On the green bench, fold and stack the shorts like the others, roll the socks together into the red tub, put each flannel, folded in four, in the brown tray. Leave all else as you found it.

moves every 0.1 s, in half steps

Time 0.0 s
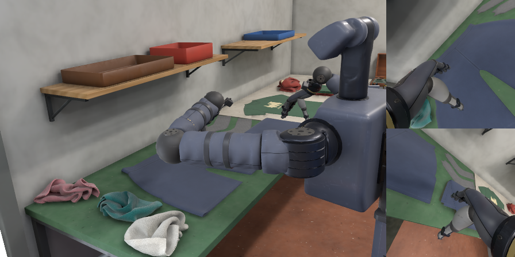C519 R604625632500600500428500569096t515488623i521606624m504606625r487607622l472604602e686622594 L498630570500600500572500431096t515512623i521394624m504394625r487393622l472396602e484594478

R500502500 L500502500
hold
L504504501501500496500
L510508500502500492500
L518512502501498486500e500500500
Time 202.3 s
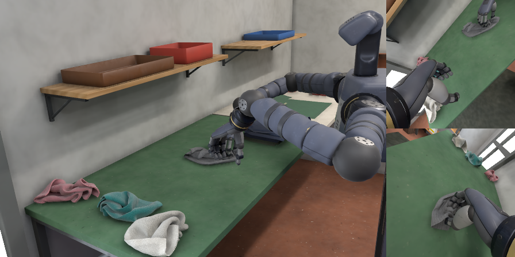C519 R534660621498600497442497419024t516532622i521571625m504571624r487571622l472572609e613598684 L524616511500600500565500424052t515487624i521420625m504420625r487419622l473417609e585586429

R502510500t503529488i499482496m500492499r500498500l500498500
R502510500t502517493i499487497m500493500r500496500l500496500
Rt500505499i500493499r500496500l500496500
R502510502t500497502i500495499m500497501r500495500l500495500
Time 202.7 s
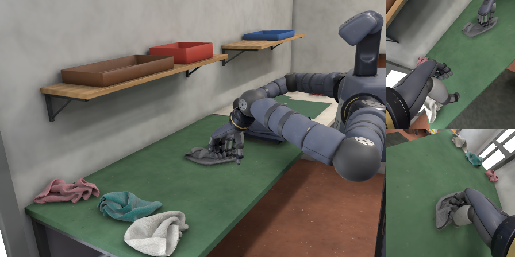C519 R534660621498600497442497419000t517549617i521563624m504565623r487567621l472569609e612598684 L524616511500600500565500424052t515487624i521420625m504420625r487419622l473417609e585586429

Rt499496503r500495500l500495500
Rt499493504i500498500m500499501
Rt500502500i500495499m500497500
Rt501507497i500494499m500497500r500498500l500498500
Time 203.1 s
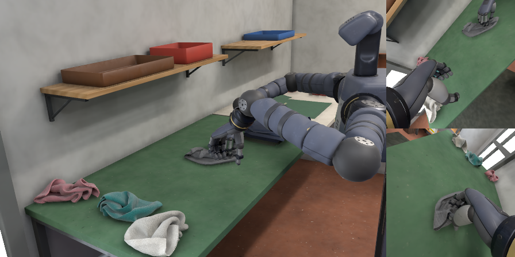C519 R534660621498600497442497419004t516543621i521561624m504563623r487563622l472564609e612598684 L524616511500600500565500424052t515487624i521420625m504420625r487419622l473417609e585586429

Rt502519491i499488496m500494499r500498500
Rt503524487i499485494m501492498r500498500l500498500
R502508502t504527484i499482492m501491497r500498500
Rt504527483i500480492m501491497r500498500l500498500
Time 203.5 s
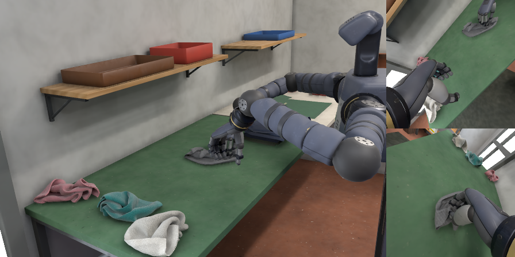C519 R534660621498600497442497419000t516547620i520561624m504560623r487560621l472562609e613598684 L524616511500600500565500424052t515487624i521420625m504420625r487419622l473417609e585586429

Rt504527483r500498500
R500510500t504527483i499479492m500492498r500498500l500498500
Ri496479491m500492497r500498500
Rt503527483i496478491m500491497r500498500l500498500
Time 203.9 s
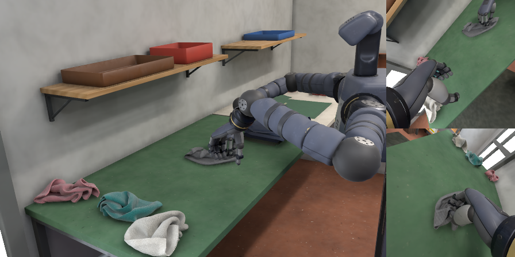C519 R534660621498600497442497419000t517549619i523561625m504558623r487558621l472560609e612598684 L524616511500600500565500424052t515487624i521420625m504420625r487419622l473417609e585586429

Rr500498500
Ri498477490m500491497
Rt503527482i493478491m500491497r500498500l500499500
R502510502i491479491
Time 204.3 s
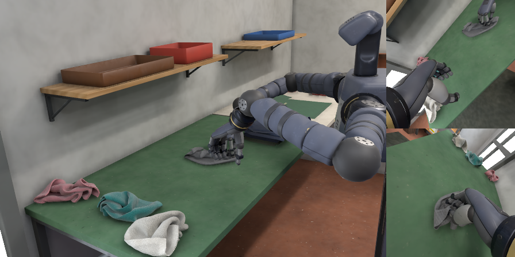C519 R534660621498600497442497419000t519550619i529559625m504557623r487556622l472558609e612598684 L524616511500600500565500424052t515487624i521420625m504420625r487419622l473417609e585586429

Rt502527482l500499500
Ri494477490m501491497
Rl501499500
Rt504527482r500499500
Ri495476489m501490496
Rl500499500
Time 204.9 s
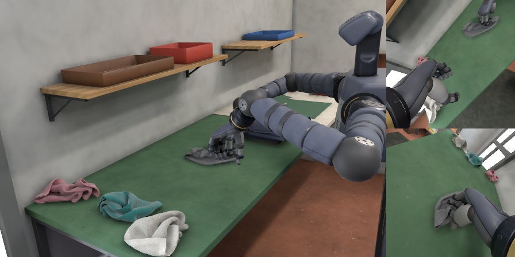C519 R534660621498600497442497419000t517551619i525560625m504557623r487556622l473557609e612598684 L524616511500600500565500424052t515487624i521420625m504420625r487419622l473417609e585586429

Rr501498500
hold
R502506502
R500490500
R498472500
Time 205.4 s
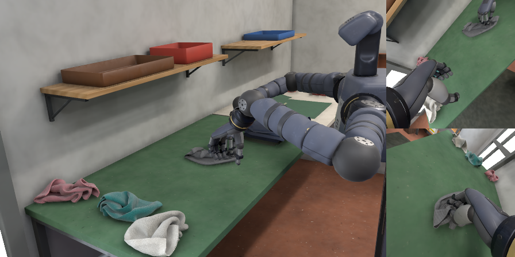C519 R534658621499600498442497419000t517551619i526560625m504557624r488554622l473556609e613598684 L524616511500600500565500424052t515487624i521420625m504420625r487419622l473417609e585586429

R496458499
R497452497
R497452495
R495450497500502500500
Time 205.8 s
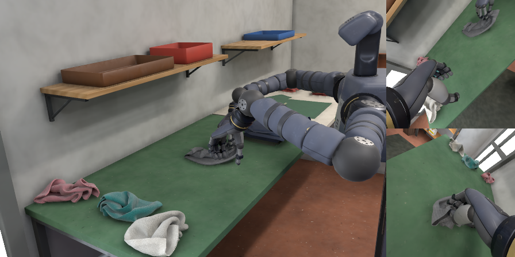C519 R533647621499600498441497419000t517551619i526560625m504557624r488554622l473556609e613594685 L524616511500600500565500424052t515487624i521420625m504420625r487419622l473417609e585586429

R495448495500508500500
R495446493500516498500
R496444491500520498500e500462500 Le497498503
R494442490502522498500e497460497
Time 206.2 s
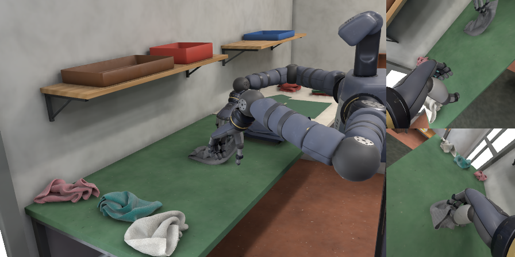C519 R532635620499600498432498426000t517551619i526560625m504557624r488554622l473556609e612589685 L524616511500600500565500424052t515487624i521420625m504420625r487419622l473417609e585586429

R494440490502524498500e495458495
R492436490500524500500
R492434490500524500500
R494432490502526498500
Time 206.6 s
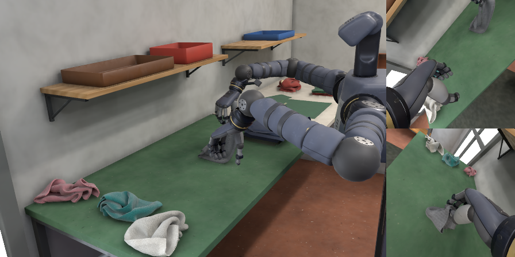C519 R531623618499600499422499438000t517551619i526560625m504557624r488554622l473556609e612581684 L524616511500600500565500424052t515487624i521420625m504420625r487419622l473417609e585586429

R496430491502528498500
R496430491500526498500e493452486
R497430495500526500500e497452487
R503428497502526502500e501454488
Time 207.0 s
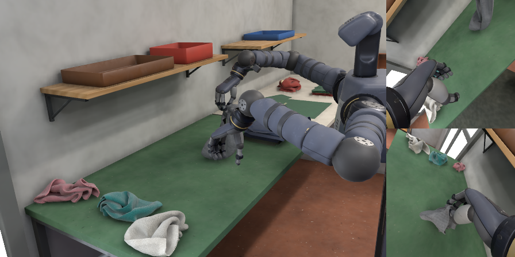C519 R530607617500600499411500455000t517551619i526560625m504557624r488554622l473556609e610572681 L524616511500600500565500424052t515487624i521420625m504420625r487419622l473417609e585586429

R510428494501526504500t504527482e507452489
R516426493499526504500
R521428490499526504500
R525430489499524504500
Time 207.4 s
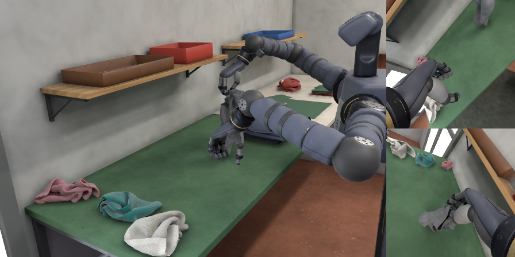C519 R534589615496600499403496475000t517551619i526560625m504557624r488554622l473556609e612563679 L524616511500600500565500424052t515487624i521420625m504420625r487419622l473417609e585586429

R527434488499524504500
R530436486499524504500t504527482
R530440486499524504500
R530446486499522504500e514456483
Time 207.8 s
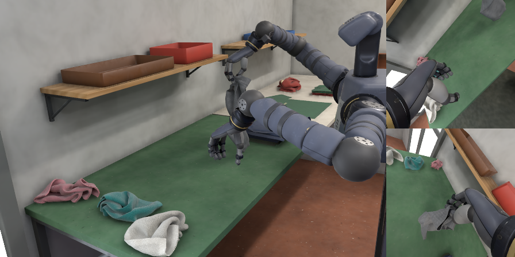C519 R540575613493600499401493493000t517551619i526560625m504557624r488554622l473556609e614556677 L524616511500600500565500424052t515487624i521420625m504420625r487419622l473417609e585586429

R530452486501520504500e514456483
R532456487501518504500m500489495e512460482
R532460487502518502500
R534464485500518502500
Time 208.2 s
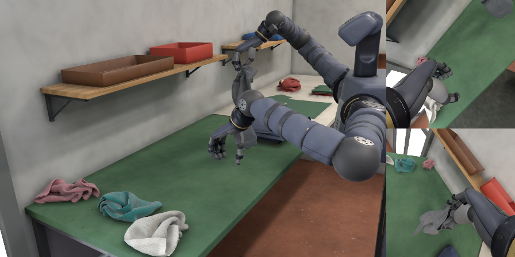C519 R547566610490599501401490507000t517552619i526560625m503557624r488554622l473556609e617548674 L524616511500600500565500424052t515487624i521420625m504420625r487419622l473417609e585586429

R536466484500516502500t504527482i493476489l500499500
R538468484502514502500
R538470484502514502500
R538472484502514502500i494475489
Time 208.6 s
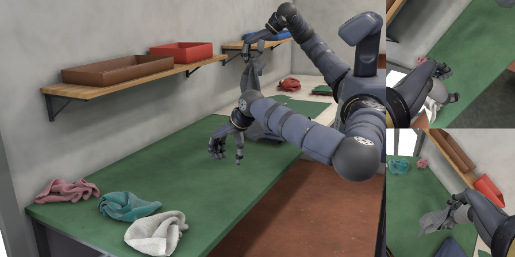C519 R555559607488599502402488518000t516552619i526560626m503557624r488554622l472555609e620542671 L524616511500600500565500424052t515487624i521420625m504420625r487419622l473417609e585586429

R538474484502514502500
R534480485500514502500t505527482
R521490490t506527482i499473488e513478487
Rr500499500
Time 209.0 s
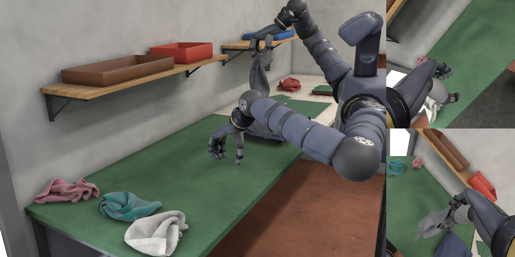C519 R561555604486599503404486525000t515552619i520562626m502557624r488554622l472555609e622537668 L524616511500600500565500424052t515487624i521420625m504420625r487419622l473417609e585586429

hold
hold
hold
hold
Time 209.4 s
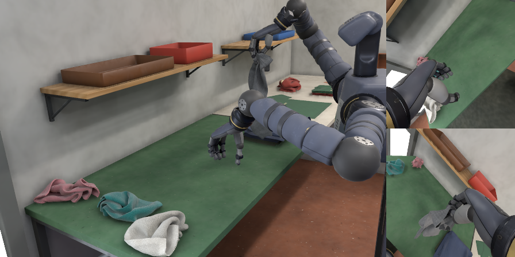C519 R561555605487599503404487525000t515552619i521562626m502557624r488553622l472555609e623537668 L524616511500600500565500424052t515487624i521420625m504420625r487419622l473417609e585586429

hold
hold
hold
hold
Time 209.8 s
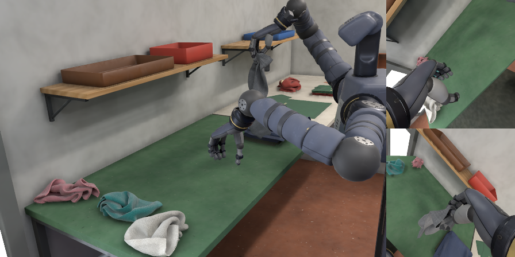C519 R561555605487599503404487525000t515552619i521562626m502557624r488553622l472555609e623537668 L524616511500600500565500424052t515487624i521420625m504420625r487419622l473417609e585586429

hold
hold
hold
R498518500
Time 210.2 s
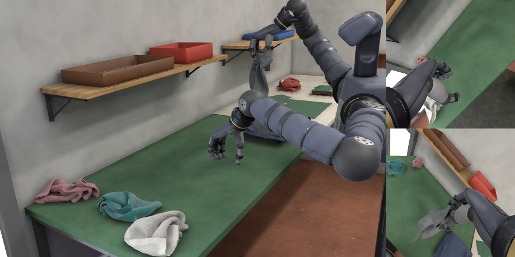C519 R561555605487599503404487525000t515552619i521562626m502557624r488553622l472555609e623537668 L524616511500600500565500424052t515487624i521420625m504420625r487419622l473417609e585586429

R498536500
R496544499
R494544499502500500500
R492544498
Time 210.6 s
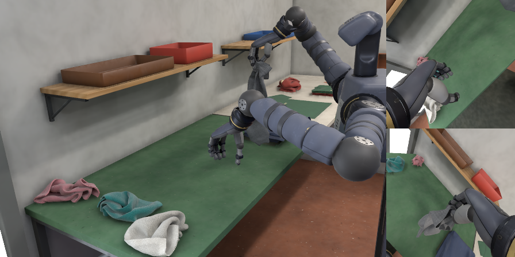C519 R560564605487599504404486525000t515552619i521562626m502557624r488553622l472555609e621539669 L524616511500600500565500424052t515487624i521420625m504420625r487419622l473417609e585586429

R492544498
R490542500
R487542501
R483542504
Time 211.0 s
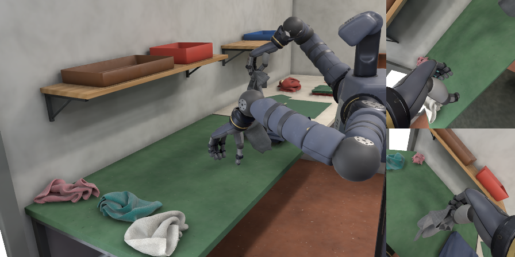C519 R558572605487599504404486525000t515552619i521562626m502557624r488553622l472555609e619542671 L524616511500600500565500424052t515487624i521420625m504420625r487419622l473417609e585586429

R476544505e493510505
R472546506
R470544508
R467544509
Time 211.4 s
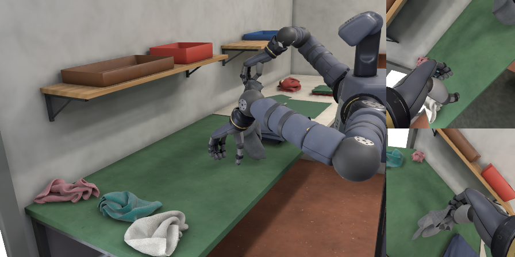C519 R552581607487599504404486525000t515552619i521562626m502557624r488553622l472555609e616546672 L524616511500600500565500424052t515487624i521420625m504420625r487419622l473417609e585586429

R465546509
R466546507
R466546507
R463548508
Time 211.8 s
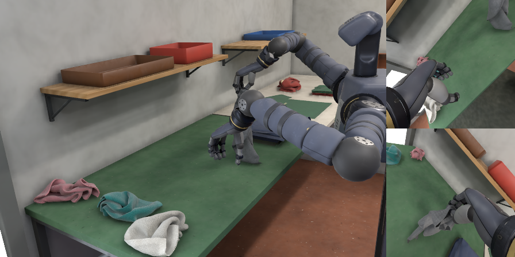C519 R545591608487599504404486525000t515552619i521562626m502557624r488553622l472555609e612551673 L524616511500600500565500424052t515487624i521420625m504420625r487419622l473417609e585586429

R461548510e485516501
R461548510e486514499
R459548509
R457550511
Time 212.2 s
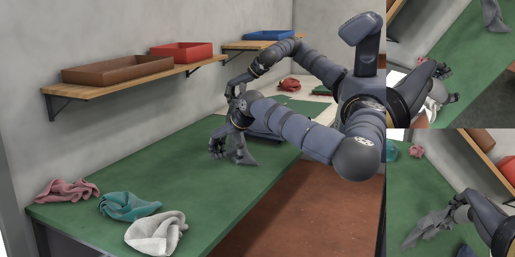C519 R536601611487599504404486525000t515552619i521562626m502557624r488553622l472555609e608555673 L524616511500600500565500424052t515487624i521420625m504420625r487419622l473417609e585586429

R457550511
R455550510
R457546509
R474530506
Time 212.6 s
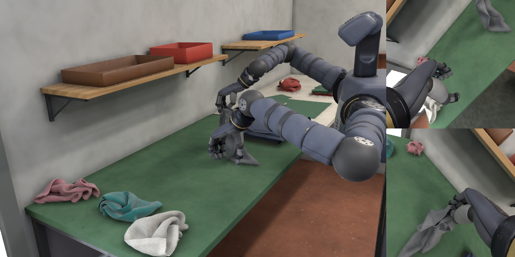C519 R527611613487599504404487525000t515552619i521562626m502557624r488553622l472555609e603561672 L524616511500600500565500424052t515487624i521420625m504420625r487419622l473417609e585586429

R491512502
hold
hold
hold
hold
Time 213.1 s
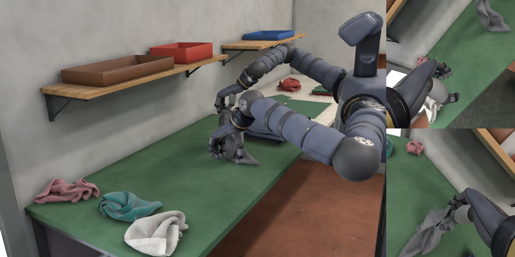C519 R527611613487599504404486525000t515552619i521562626m502557624r488553622l472555609e602562672 L524616511500600500565500424052t515487624i521420625m504420625r487419622l473417609e585586429

R481522504
R461540510e483512492
R452550512e479516491
R452550512e479518491
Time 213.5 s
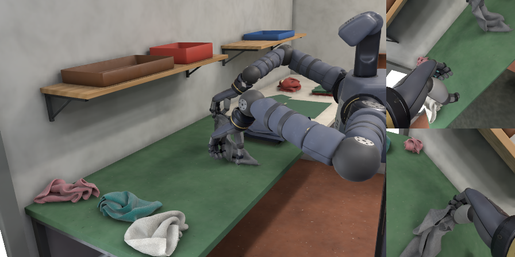C519 R520617615487599504404486525000t515552619i521562626m502557624r488553622l472555609e599565671 L524616511500600500565500424052t515487624i521420625m504420625r487419622l473417609e585586429

R452550512
R452546512
R452544512
R452544512
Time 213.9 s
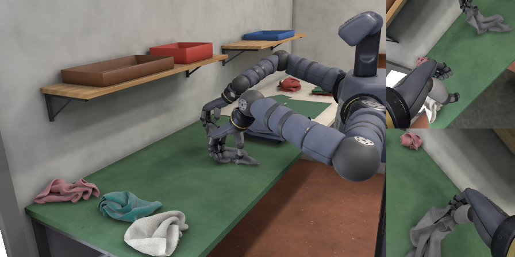C519 R510627617487599504404487525000t515552619i521562626m502557624r488553622l472555609e594570669 L524616511500600500565500424052t515487624i521420625m504420625r487419622l473417609e585586429

R455542510
R455540510e479516483
R455536510e480512481
R454534512
